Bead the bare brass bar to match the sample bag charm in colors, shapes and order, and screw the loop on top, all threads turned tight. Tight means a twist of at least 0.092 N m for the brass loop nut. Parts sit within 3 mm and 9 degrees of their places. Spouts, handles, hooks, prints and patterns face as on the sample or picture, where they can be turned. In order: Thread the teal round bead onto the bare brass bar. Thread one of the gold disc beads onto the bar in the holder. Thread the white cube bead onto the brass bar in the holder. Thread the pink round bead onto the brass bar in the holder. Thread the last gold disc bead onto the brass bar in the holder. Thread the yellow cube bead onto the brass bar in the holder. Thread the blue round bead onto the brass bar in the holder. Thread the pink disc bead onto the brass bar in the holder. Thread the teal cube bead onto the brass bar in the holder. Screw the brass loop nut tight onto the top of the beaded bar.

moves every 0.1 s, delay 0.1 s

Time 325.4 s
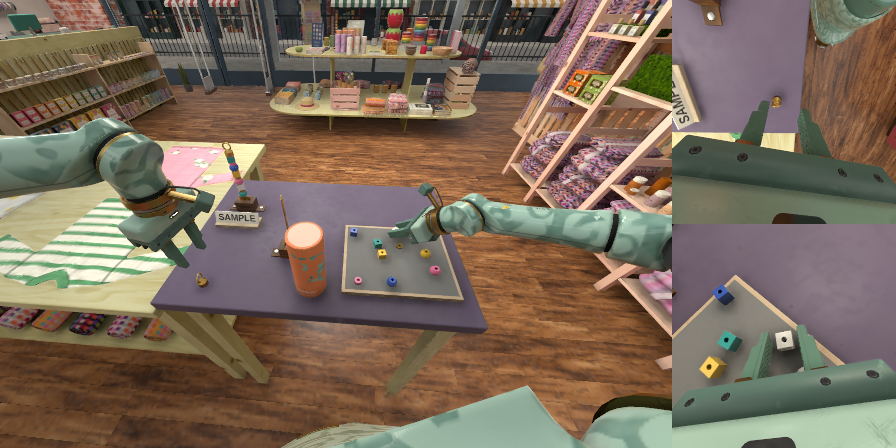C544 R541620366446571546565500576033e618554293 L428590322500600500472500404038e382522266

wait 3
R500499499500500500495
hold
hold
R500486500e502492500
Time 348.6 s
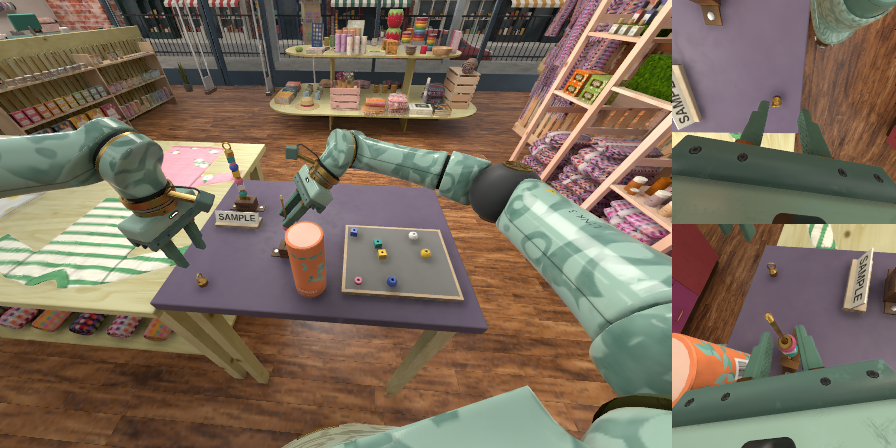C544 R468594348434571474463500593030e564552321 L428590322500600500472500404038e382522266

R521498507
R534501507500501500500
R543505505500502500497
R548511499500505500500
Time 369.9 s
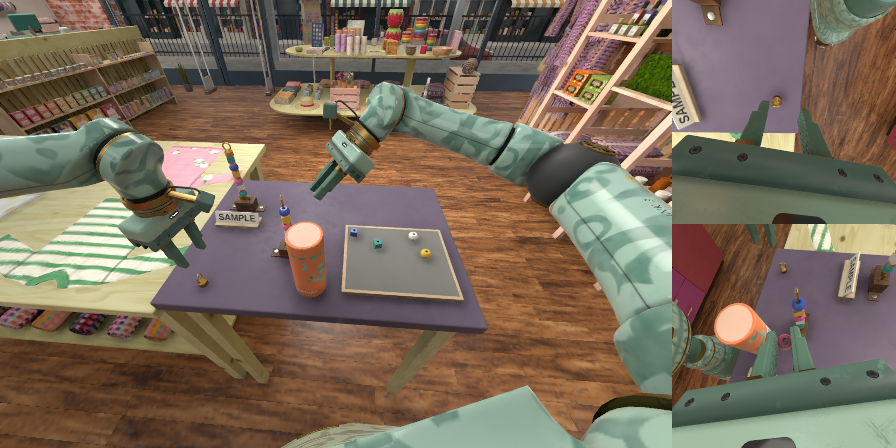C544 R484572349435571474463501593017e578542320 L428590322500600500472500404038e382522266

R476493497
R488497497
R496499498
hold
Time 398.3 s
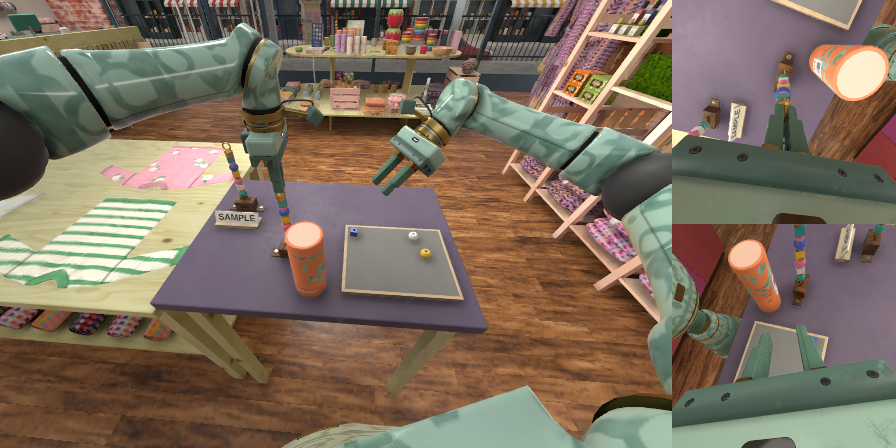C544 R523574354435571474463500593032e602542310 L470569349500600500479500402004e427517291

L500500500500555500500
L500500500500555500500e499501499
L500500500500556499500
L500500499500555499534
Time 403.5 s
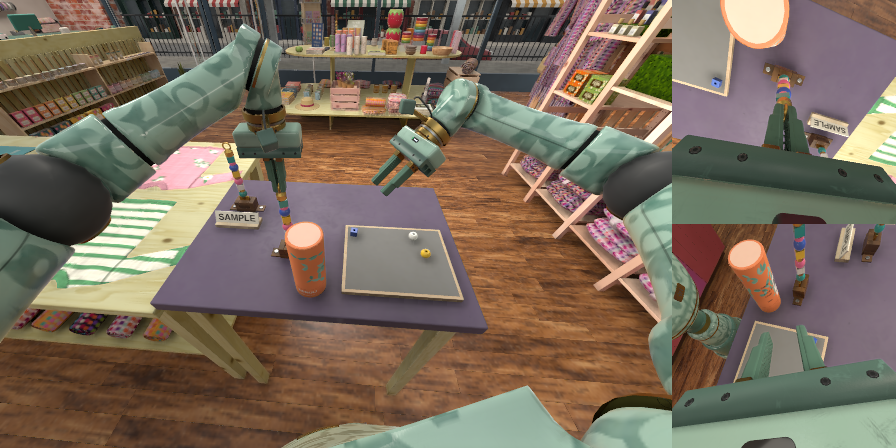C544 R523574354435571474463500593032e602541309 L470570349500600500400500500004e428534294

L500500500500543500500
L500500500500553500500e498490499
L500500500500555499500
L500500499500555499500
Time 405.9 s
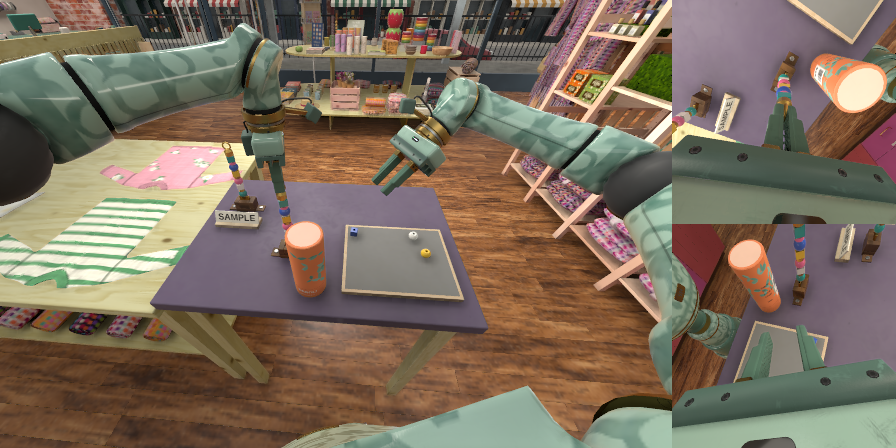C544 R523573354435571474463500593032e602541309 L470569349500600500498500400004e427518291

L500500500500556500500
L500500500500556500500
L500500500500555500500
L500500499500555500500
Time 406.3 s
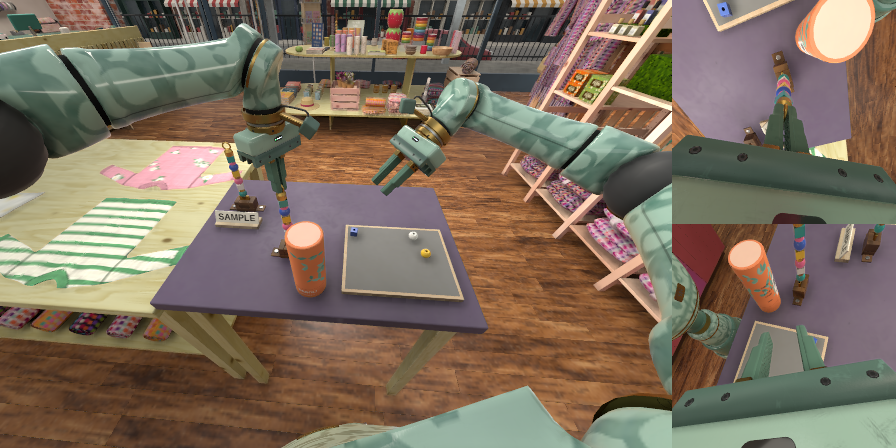C544 R523574354435571474463500593032e602541309 L470570349500600500427500432004e428517291

L500500499500552499534
L500500500500533499500
L500500500500512500500
hold
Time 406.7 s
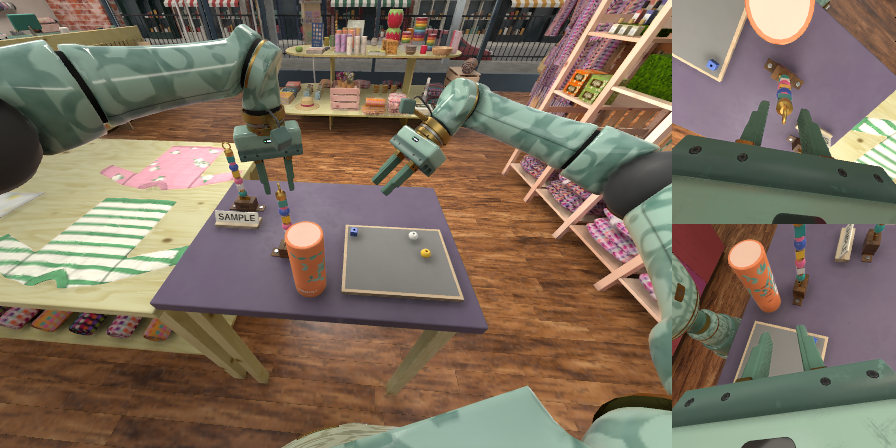C544 R523574354435571474463500593032e602541309 L470570349500600500403500475038e428516290

L500499499500496500500
L500500499500478500500
L500500500500458500500
L500500500500447500500
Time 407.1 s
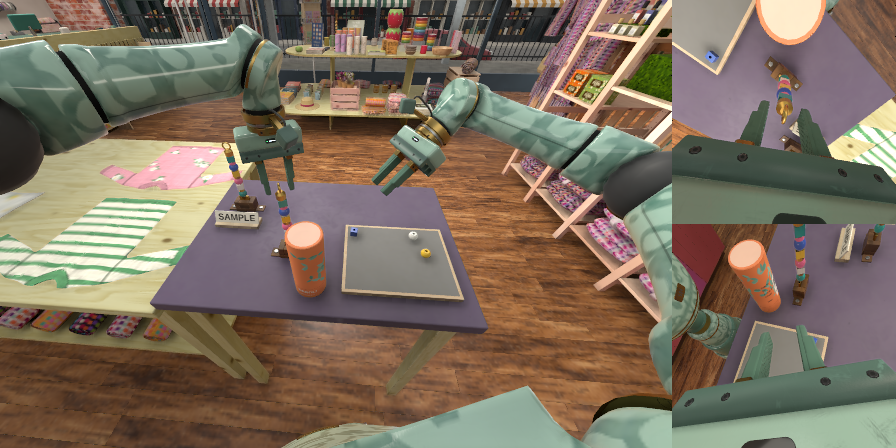C544 R523573354435571474463500593032e602541309 L470570349500600500415500447038e428516291

L500499499500444500500e497505501
L500499499500444500500
L500500499500444501500
L500500499500445501500
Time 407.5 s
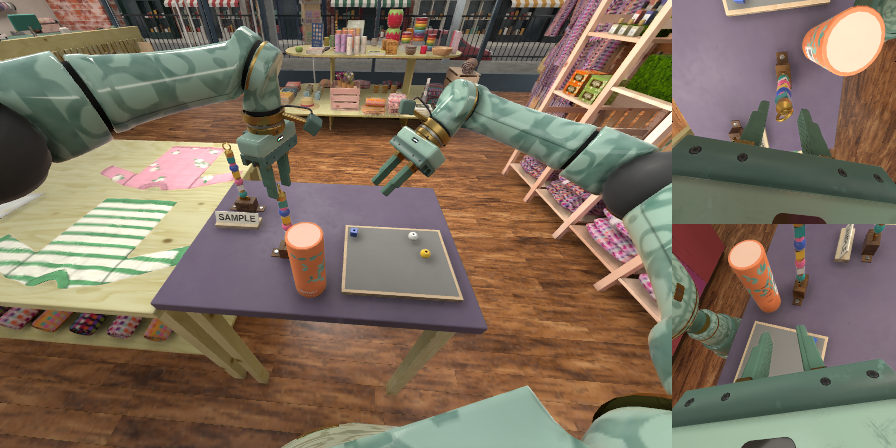C544 R523574354435571474463500593032e602541310 L470570350500600500480500402038e427519291

L500499500500445500500
L500499500500445500500
L500500499500445500500
L500500499500445500500
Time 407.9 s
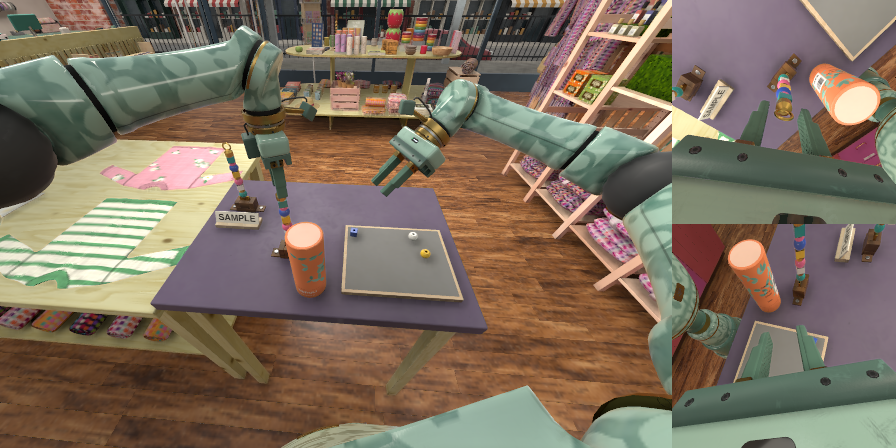C544 R523574354435571474463500593032e602541309 L470570350500600500556500417038e427520291

L500500499500444500500e497508501
L500499499500444501500
L500500499500444501500
L500499500500445501500
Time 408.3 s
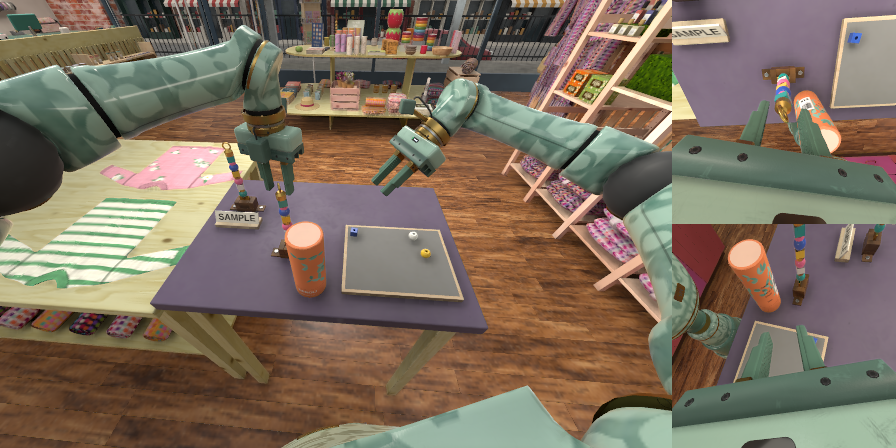C544 R523574354435571474463500593032e602541309 L470570349500600500599500484038e427522292

L500500499500445500500
L500500499501445500500
L500500499500445500500
L499499500500444500500
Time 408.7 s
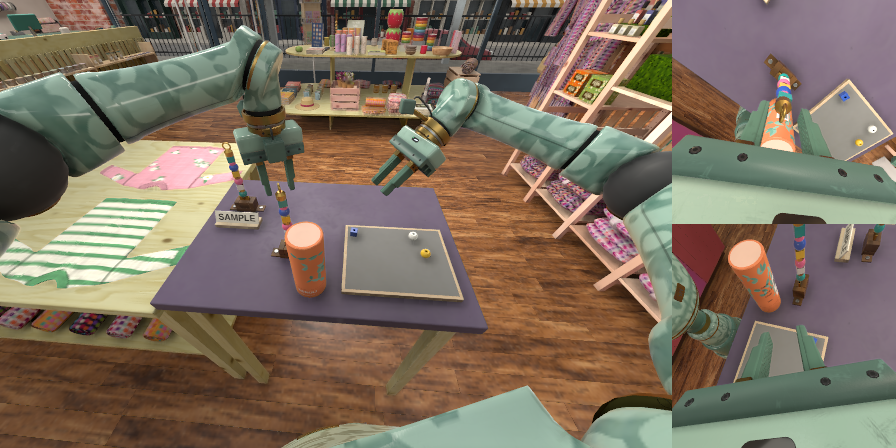C544 R523574354435571474463500593032e602541309 L470570349500600500580500560038e426524292

Re500499500 L500499500500444501500e501508502
L500500499500445501500
L500500499500445500500
L500499499500445500500
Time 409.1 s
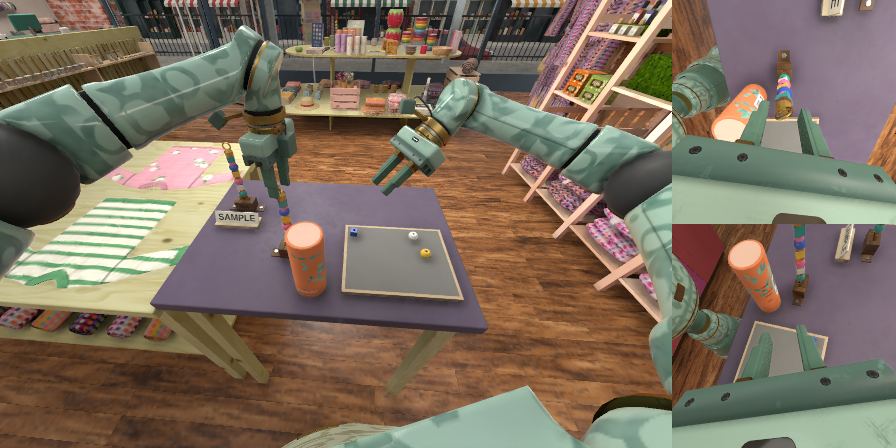C544 R523574354435571474463500593032e602541309 L470570349500600500512500599038e426527293

L500499499500445500500
L500500499500445500500
L500500500500444500500
L500500500500444500500
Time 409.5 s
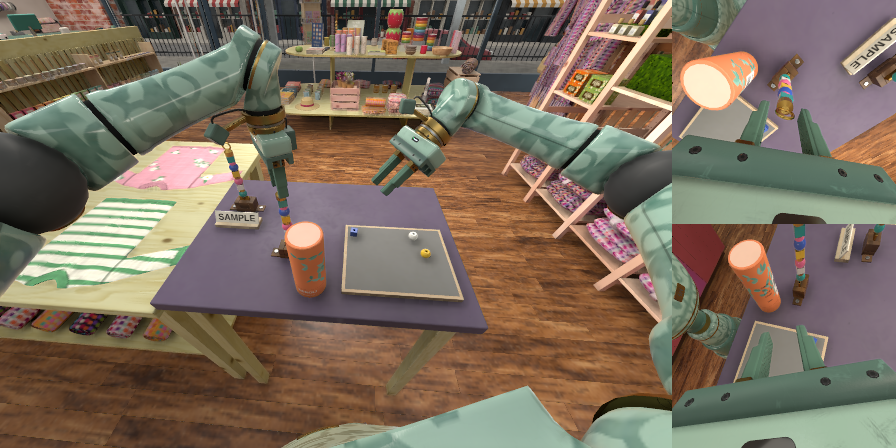C544 R523574354435571474463500593032e602541309 L470570350500600500436500577038e426529293

L500500499500446501500
L500499499500450501500e503510501
L500499499500454500500
L500500499500465500500e503514501
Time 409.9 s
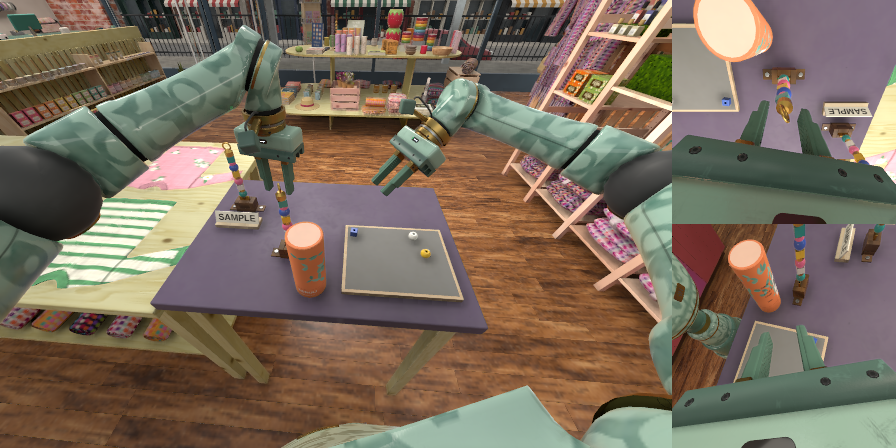C544 R523574354435571474463500593032e602541309 L470570350500600500401500514038e427533294

L500500500500482500500
hold
hold
hold
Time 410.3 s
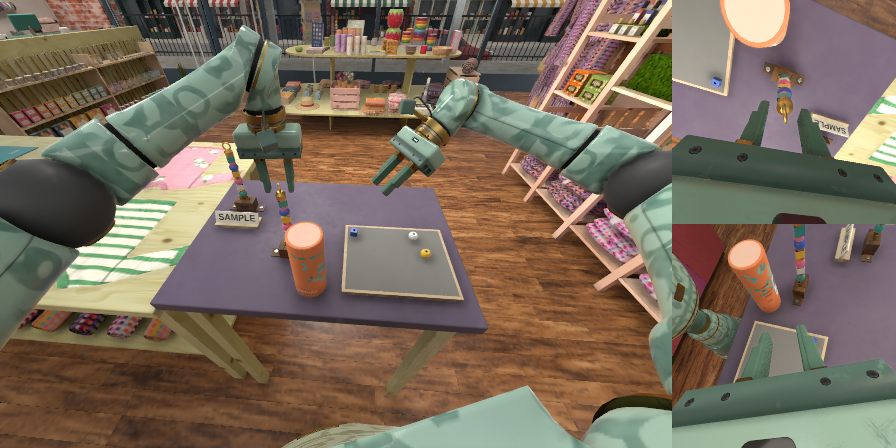C544 R523574354435571474463500593032e602541309 L470570350500600500400500498038e428535294

hold
L500499499500500500495
L500499499500500500462
hold
hold
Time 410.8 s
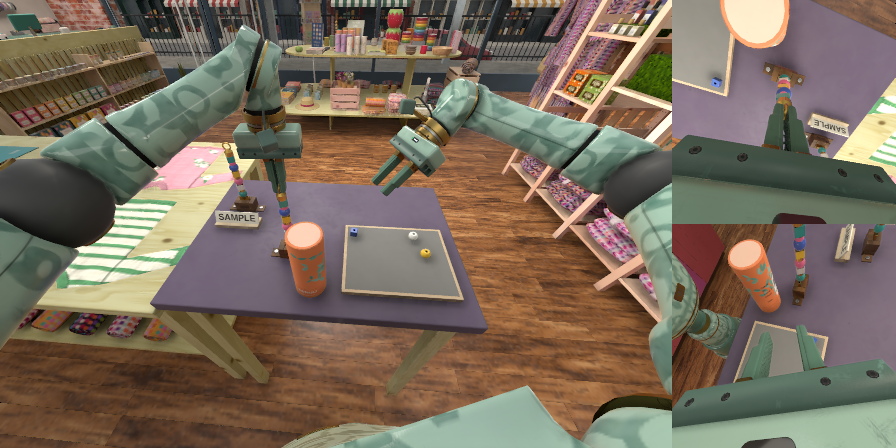C544 R523574354435571474463500593032e602541309 L470570350500600500400500498004e428535294

hold
L500499499500504500500
L500499499500523500500
L500500499500543500500
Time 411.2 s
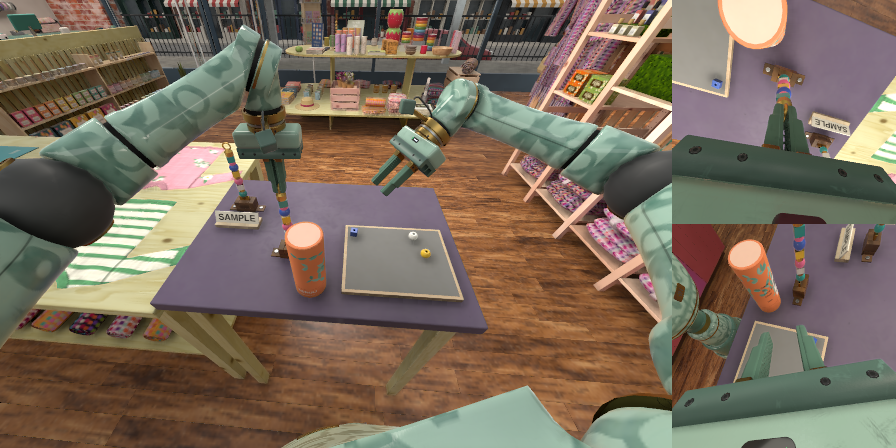C544 R523574354435571474463500593032e602541309 L470570349500600500401500511004e428535294

L500500499500554500500
L500500499500556500500
L500500500500556500500
L500500500500556500500
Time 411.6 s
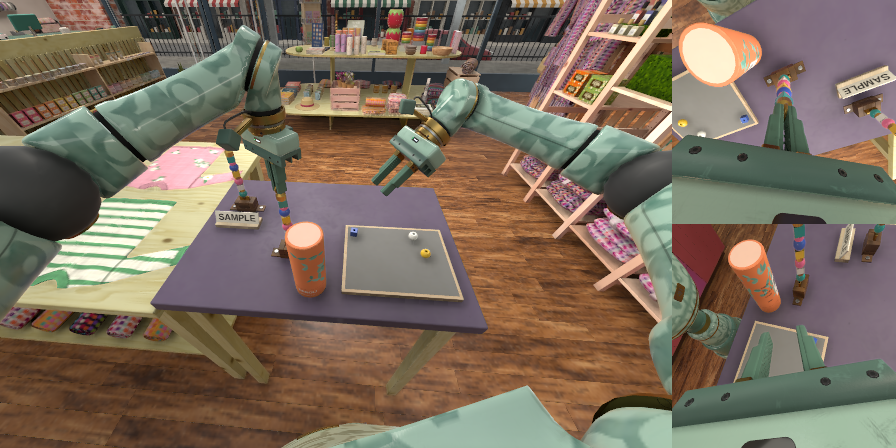C544 R523574354435571474463500593032e602541310 L470570349500600500439500579004e427531293

L500500500500556500500
L500500499500556499500
L500500499500556499500
L500500500500556499500
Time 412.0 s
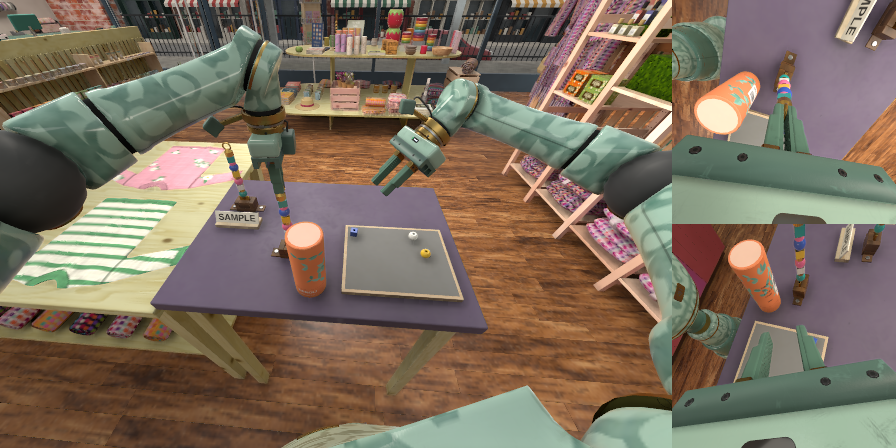C544 R523574354435571474463500593032e602541309 L470570349500600500515500599004e426527293

L500500500499556499500
L501500499500556500500
L501500499500557499500
L500500499499556499500
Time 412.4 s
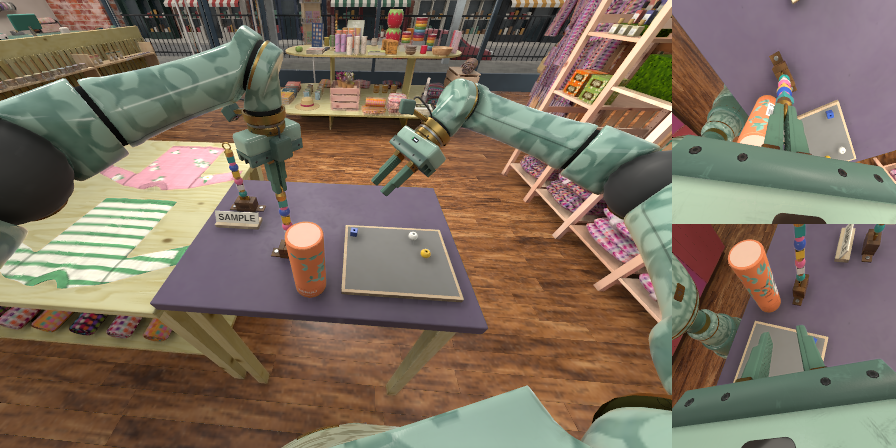C544 R523574354435571474463500593032e602541309 L470570349499600501583500556004e426524292

L500500499499556499500
L500500499500552500500
L500500499500534500500
hold
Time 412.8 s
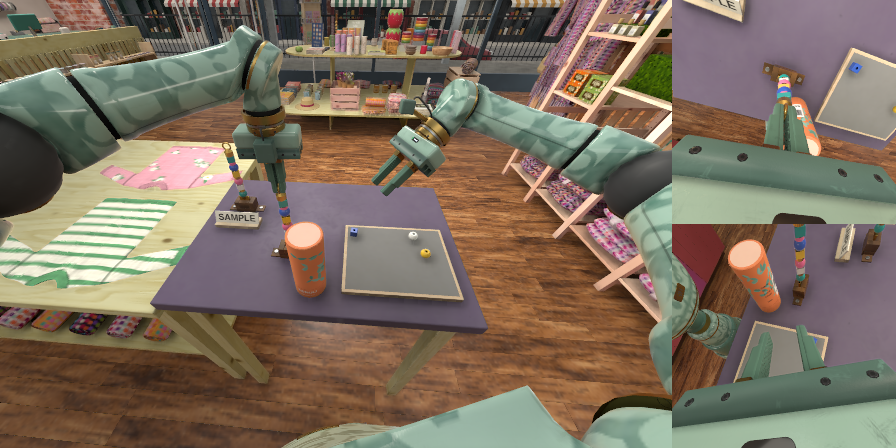C544 R523574354435571474463500593032e602541310 L470570349500600501600500490004e426522292

hold
hold
L500500499499522500500
L500500499499543500500
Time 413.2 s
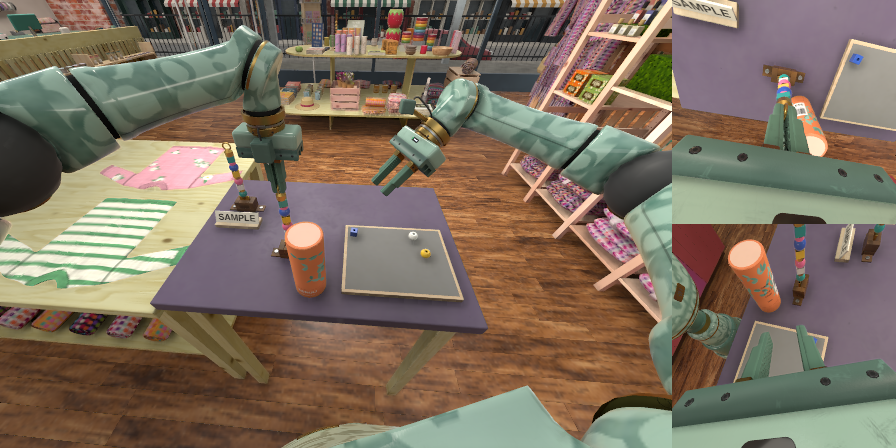C544 R523574354435571474463500593032e602541309 L470570350500600500597500477004e426521292

L500500499500553500500
L500501499500553500500
L500501499500554500500
L500501499499554500500
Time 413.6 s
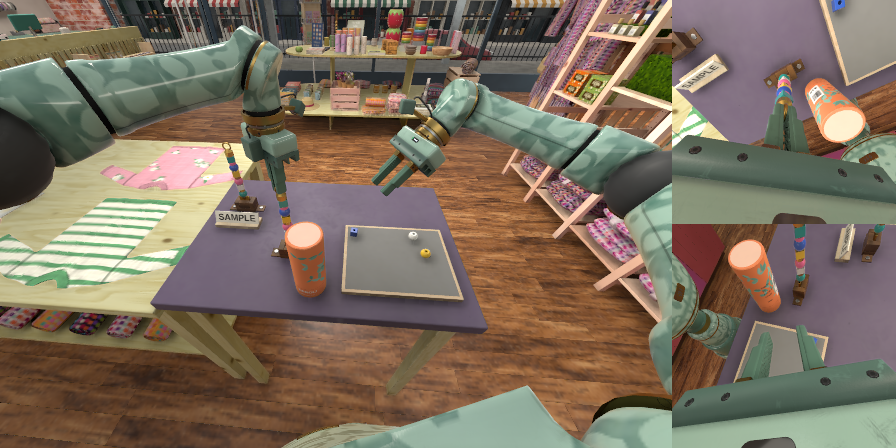C544 R523574354435571474463500593032e602541310 L470570349500600501554501416004e426519291

L500501500499554500500
L500501500500550500500e501501501
L500501499500532500500
hold
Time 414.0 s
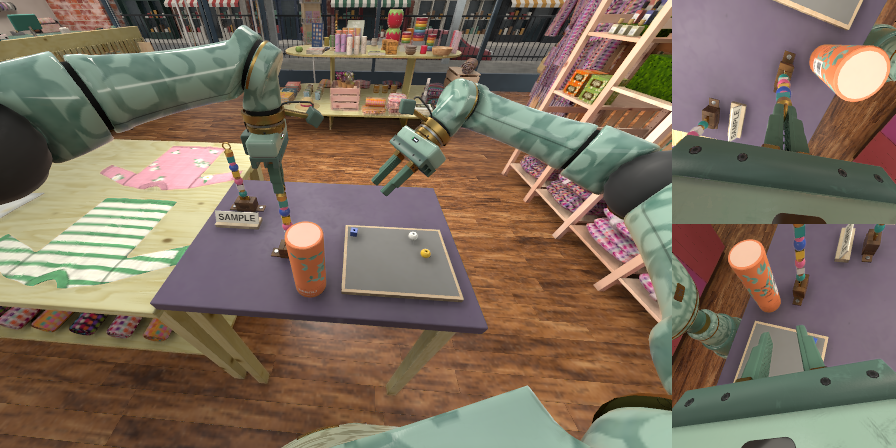C544 R523574354435571474463500593032e602541310 L470570349500600500491500400004e427519291

hold
hold
L500501500500522500500
L500501500500544500500
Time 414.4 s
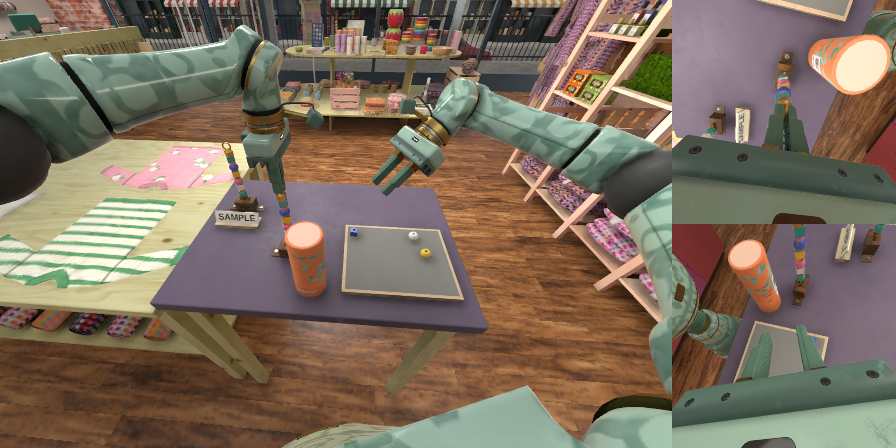C544 R523574354435571474463500593032e602541310 L470570349500600500478500403004e427518291

L500501500500554500500
L500501500500555500500
L500501499500555500500
L500501499500552500534
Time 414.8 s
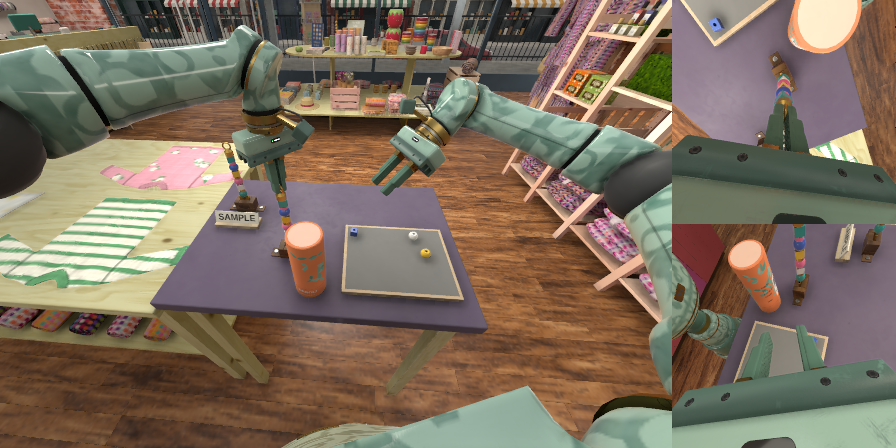C544 R523574354435571474463500593032e602541309 L470570349500600500415500447004e427517291

L500501500500533500500
L500500500500513500500
hold
L500499499500496500500
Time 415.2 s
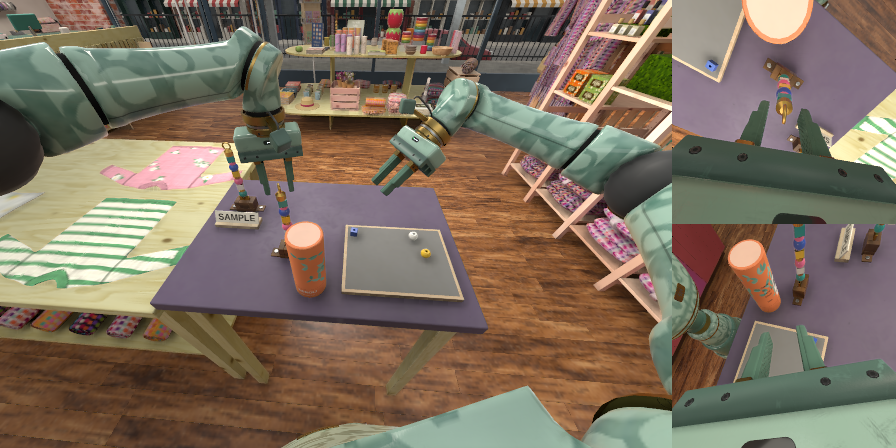C544 R523574354435571474463500593032e602541309 L470570349500600500403500475038e427516290

L500499499500477500500
L500500500500457500500
L500500500500447500500
L501499499500445500500
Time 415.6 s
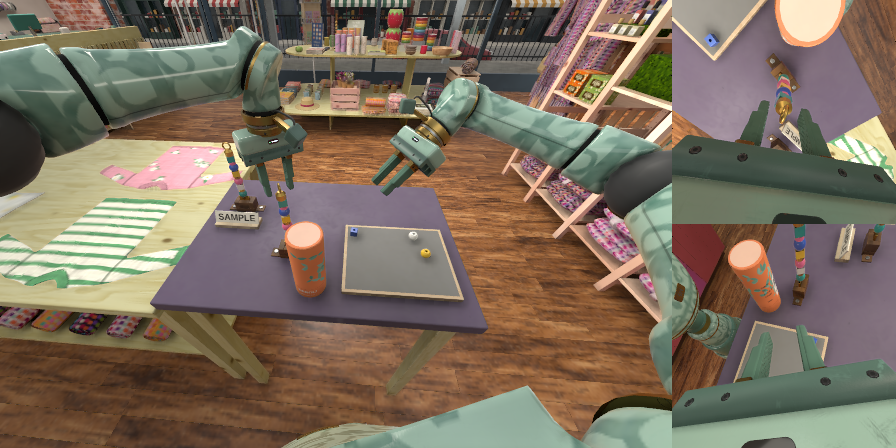C544 R523574354435571474463500593032e602541309 L470570349500600500428500431038e427517291

L500499499500444500500e498507502
L500500499500444500500
L500500499500445500500
L500499499500445500500
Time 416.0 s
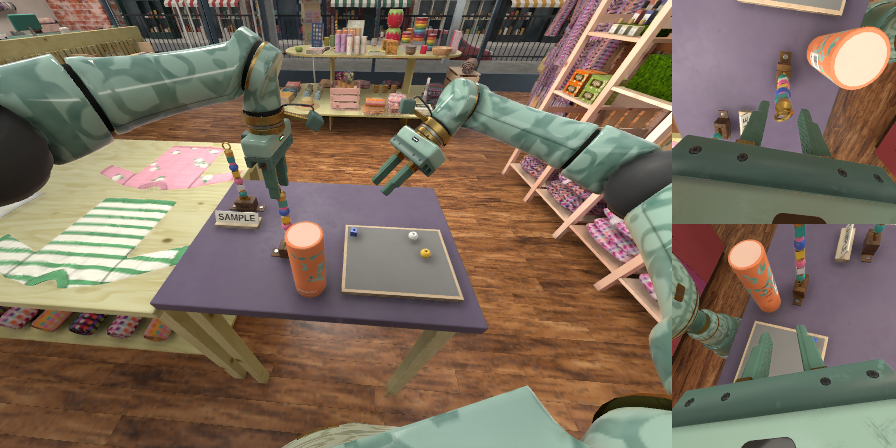C544 R523574354435571474463500593032e602541309 L470570349500600500500500400038e427519291

L500500500500444501500
L500500500500445501500
L500500499500445500500
L500499499500444500500
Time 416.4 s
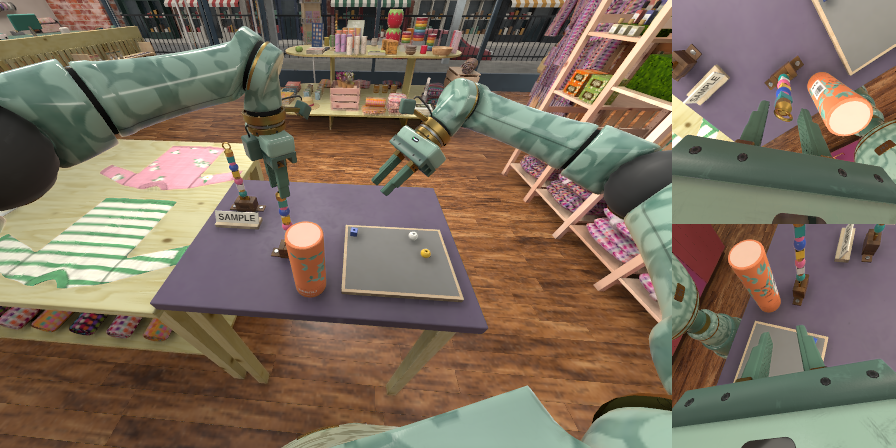C544 R523574354435571474463500593032e602541309 L470570349500600500573500431038e427520291

L499499499500444500500
L500499499500445500500
L500500499500445501500
L500500500500445501500e499509501
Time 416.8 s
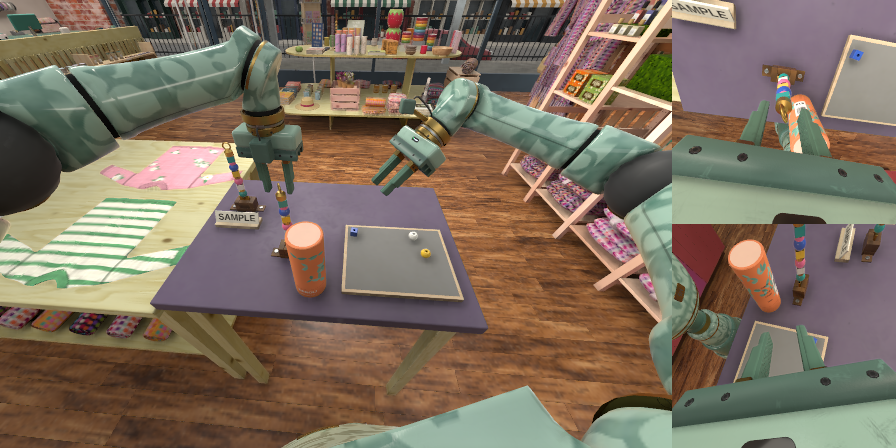C544 R523574354435571474463500593032e602541309 L470570349500600500600500505038e426522292

L500500500500444500500
L500500500500444500500
L500500499500445501500
L500499499500445501500
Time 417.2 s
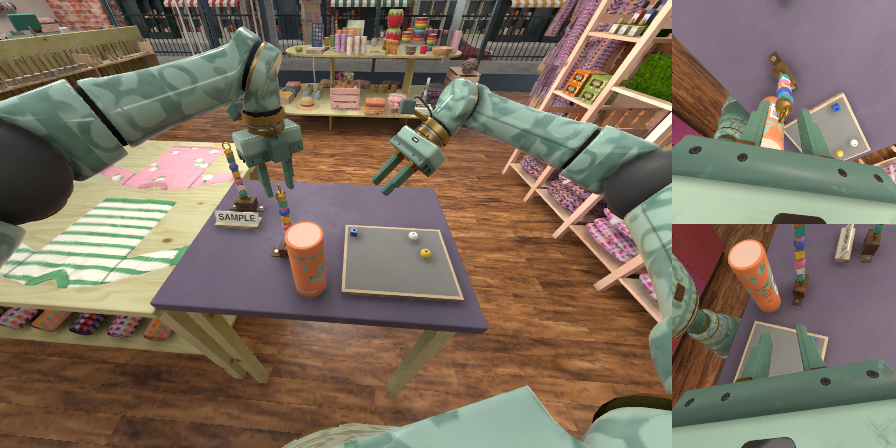C544 R523574354435571474463500593032e602541309 L470570349500600500565500576038e426525292

L500499499500445500500
L500500499500445500500
L500500499500445500500
L500500500500445501500
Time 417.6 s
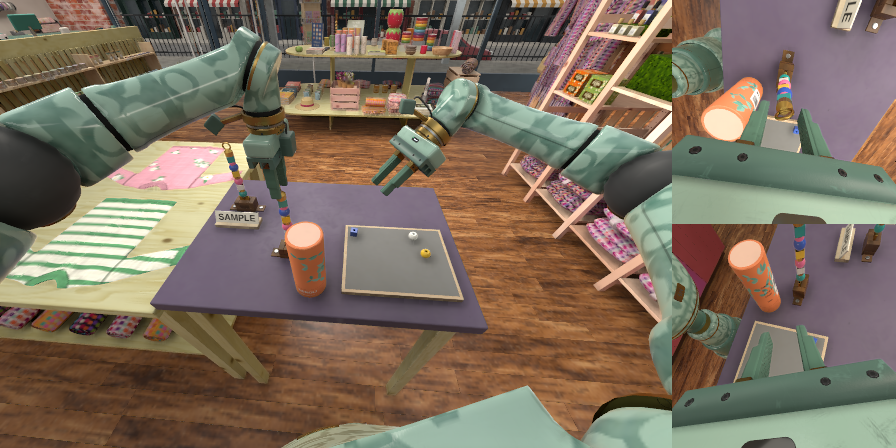C544 R523574354435571474463500593032e602541309 L470570349500600500491500600038e426527293

L500500499500445501500
L500499499500445500500e500510501
L500499499500444500500
L500500500500445500500
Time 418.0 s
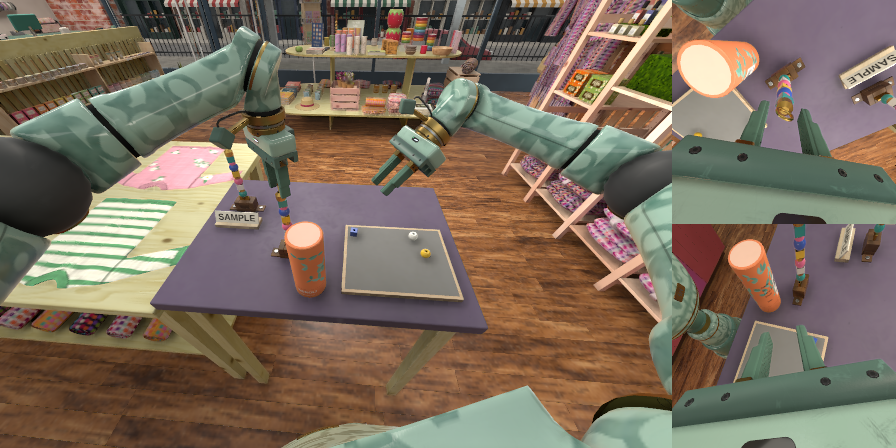C544 R523574354435571474463500593032e602541309 L470570349500600500422500562038e426531293

L500500500500452500500
L500500499500460500500
L500499499500466501500e504512501
L500499499500478501500
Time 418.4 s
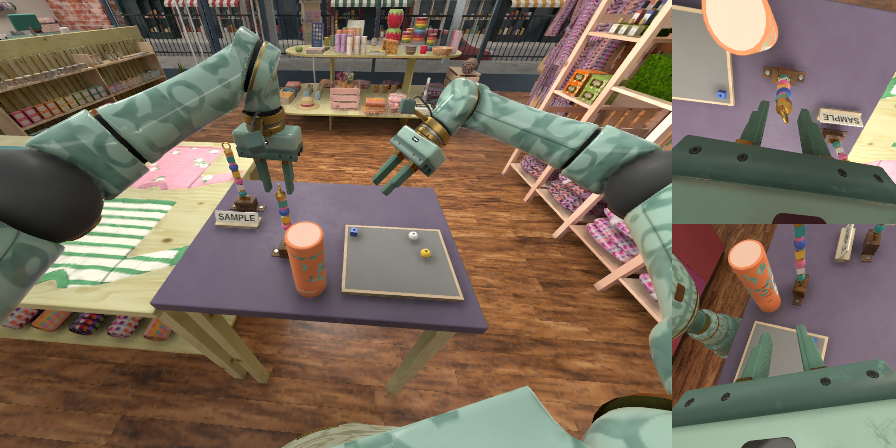C544 R523574354435571474463500593032e602541309 L470570349500600500400500505038e427534294

hold
hold
L500500499
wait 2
L500499499500500500495
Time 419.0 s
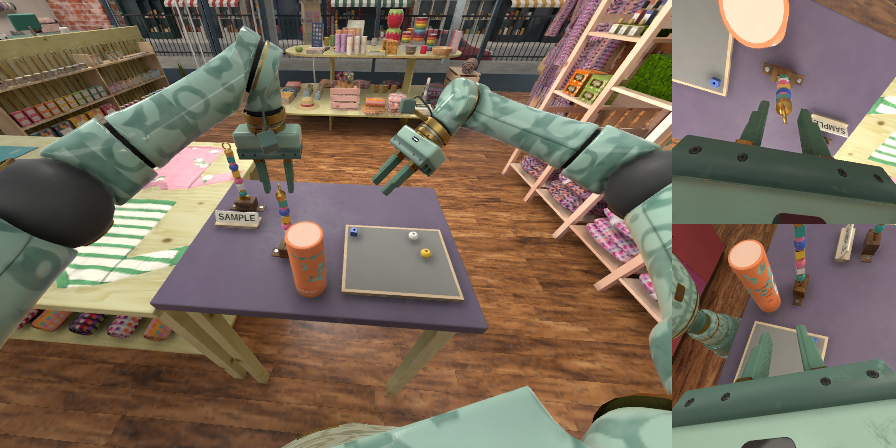C544 R523574354435571474463500593032e602541309 L470570349500600500400500497038e428535294

L500498500500500500462
hold
hold
hold
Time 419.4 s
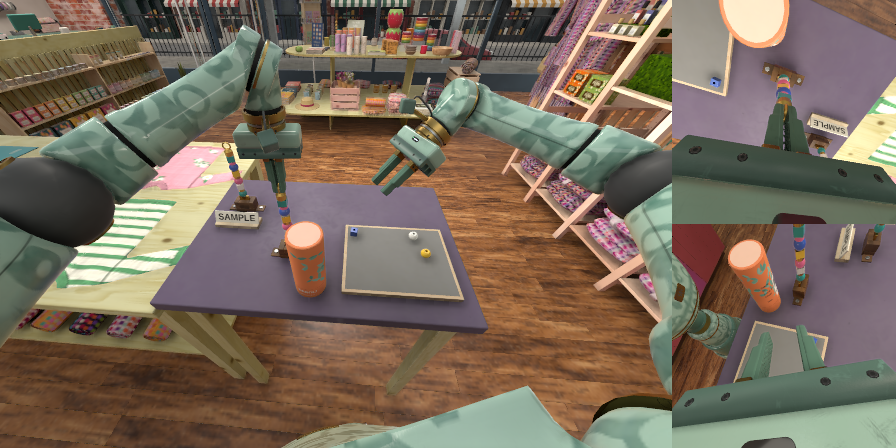C544 R523574354435571474463500593032e602541309 L470570350500600500400500497004e428535294

L500499499500501500500
L500500499500508500500
L500500499500514500500
L500500499500511500500
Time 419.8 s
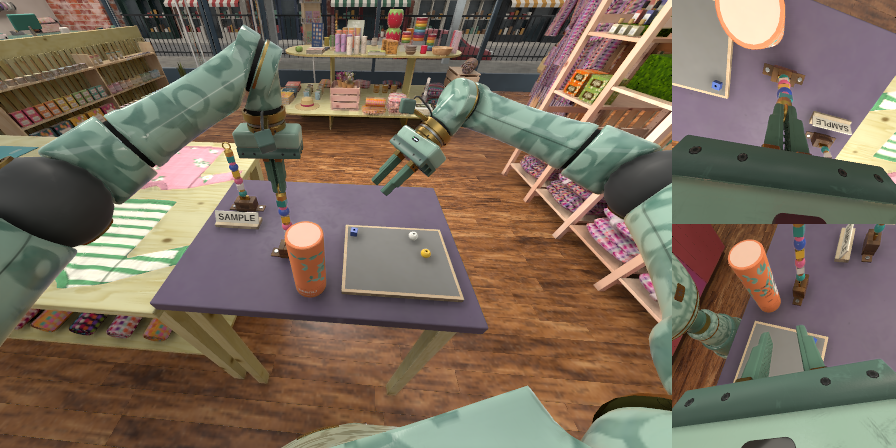C544 R523574354435571474463500593032e602541309 L470570350500600500400500507004e428535294

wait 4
L500501499
hold
hold
L500501499500522500500
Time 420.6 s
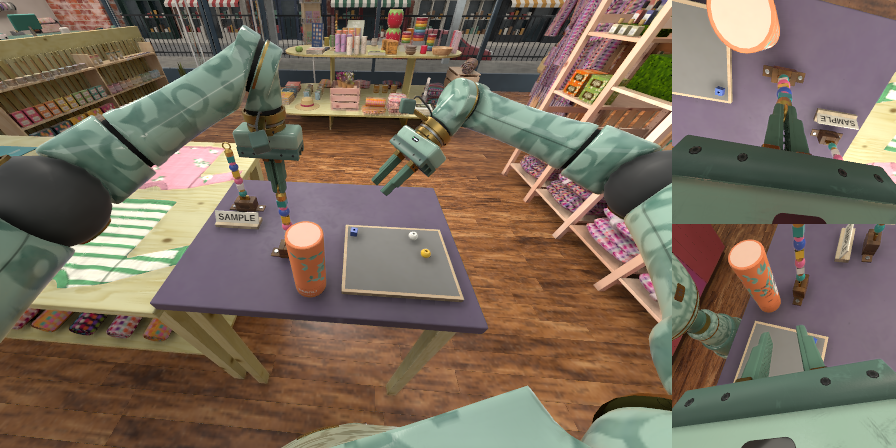C544 R523574354435571474463500593032e602541310 L470570349500600500401500511004e428535294

L500501499500544499500
L500501499500553499500
L500501499500554500500
L500501500500554500500
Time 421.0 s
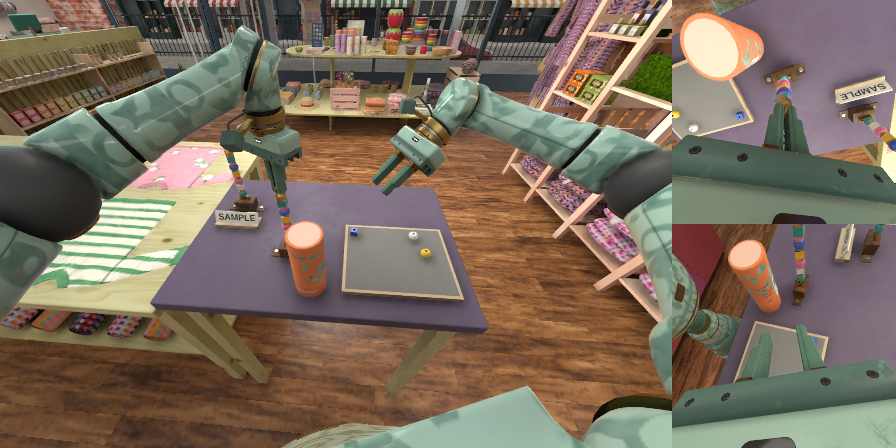C544 R523574354435571474463500593032e602541310 L470570349500600500431500572004e426531293

L500501500500554500500
L500501500500554500500
L500501499500551500500
L500501499500533500500
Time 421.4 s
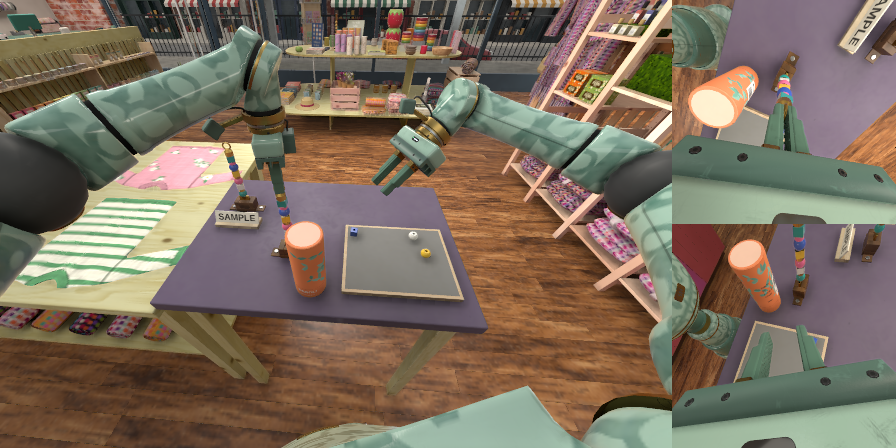C544 R523574354435571474463500593032e602541310 L470570349500600500499500600004e426528293

L500501499500514500500
hold
hold
L500501499499502500532
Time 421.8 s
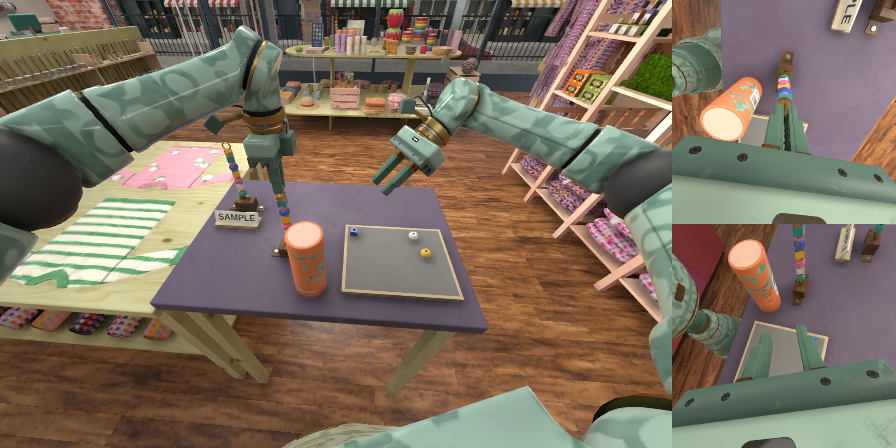C544 R523574354435571474463500593032e602541309 L470570349500600501509499600004e426527293

hold
hold
L500500500
L500492500501501500503
